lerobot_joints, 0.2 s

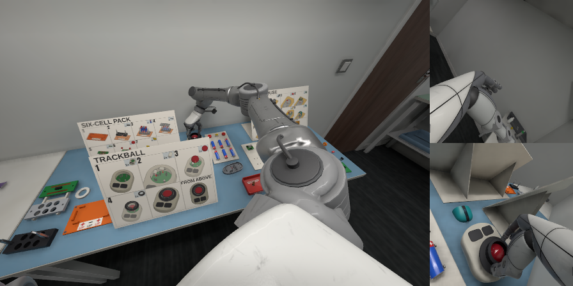R joints 63 63 -71 58 130 -71 -89, 669 -452 65, 0 0 -100, 9 100 0, 36, tips 13 14 134, 16 82 135, 7 48 68, -11 47 60. L joints 48 11 2 141 -67 -108 84, 458 414 513, 91 42 -9, 42 -91 0, 104, tips 9 10 133, 25 -112 135, 6 -113 135, -11 -113 131. Torso joints 734. Base. Head -46 43. Camera 114 -61 637, 50 -52 -69, -72 -70 0
{"right_j1.pos": 62.6, "right_j2.pos": 62.9, "right_j3.pos": -71.2, "right_j4.pos": 58.0, "right_j5.pos": 130.1, "right_j6.pos": -71.4, "right_j7.pos": -88.8, "right_grip.pos": 34, "right_thumb_x.pos": 12.5, "right_thumb_y.pos": 13.5, "right_thumb_z.pos": 133.9, "right_index_x.pos": 15.6, "right_index_y.pos": 82.3, "right_index_z.pos": 135.3, "right_middle_x.pos": 6.7, "right_middle_y.pos": 48.4, "right_middle_z.pos": 67.9, "right_ring_x.pos": -10.8, "right_ring_y.pos": 47.0, "right_ring_z.pos": 60.1, "left_j1.pos": 47.7, "left_j2.pos": 11.0, "left_j3.pos": 1.7, "left_j4.pos": 141.4, "left_j5.pos": -66.6, "left_j6.pos": -108.0, "left_j7.pos": 84.3, "left_grip.pos": 100, "left_thumb_x.pos": 8.8, "left_thumb_y.pos": 9.9, "left_thumb_z.pos": 133.1, "left_index_x.pos": 24.9, "left_index_y.pos": -112.5, "left_index_z.pos": 134.8, "left_middle_x.pos": 6.5, "left_middle_y.pos": -112.5, "left_middle_z.pos": 135.3, "left_ring_x.pos": -11.4, "left_ring_y.pos": -113.2, "left_ring_z.pos": 131.3, "t1.pos": 734.1, "forward.pos": 0.0, "left.pos": 0.0, "turn_left.pos": 0.0, "pan.pos": -45.7, "tilt.pos": 43.4}

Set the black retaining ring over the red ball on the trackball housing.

{"right_j1.pos": 61.9, "right_j2.pos": 61.9, "right_j3.pos": -70.8, "right_j4.pos": 56.8, "right_j5.pos": 129.8, "right_j6.pos": -71.4, "right_j7.pos": -89.5, "right_grip.pos": 20, "right_thumb_x.pos": 12.5, "right_thumb_y.pos": 42.5, "right_thumb_z.pos": 127.9, "right_index_x.pos": 19.2, "right_index_y.pos": 53.8, "right_index_z.pos": 128.4, "right_middle_x.pos": 6.6, "right_middle_y.pos": 47.9, "right_middle_z.pos": 68.3, "right_ring_x.pos": -10.8, "right_ring_y.pos": 47.0, "right_ring_z.pos": 60.1, "left_j1.pos": 47.7, "left_j2.pos": 11.0, "left_j3.pos": 1.7, "left_j4.pos": 141.5, "left_j5.pos": -66.6, "left_j6.pos": -108.0, "left_j7.pos": 84.3, "left_grip.pos": 100, "left_thumb_x.pos": 8.8, "left_thumb_y.pos": 9.9, "left_thumb_z.pos": 133.1, "left_index_x.pos": 24.9, "left_index_y.pos": -112.5, "left_index_z.pos": 134.8, "left_middle_x.pos": 6.5, "left_middle_y.pos": -112.5, "left_middle_z.pos": 135.3, "left_ring_x.pos": -11.4, "left_ring_y.pos": -113.2, "left_ring_z.pos": 131.3, "t1.pos": 734.1, "forward.pos": 0.0, "left.pos": 0.0, "turn_left.pos": 0.0, "pan.pos": -45.6, "tilt.pos": 43.4}
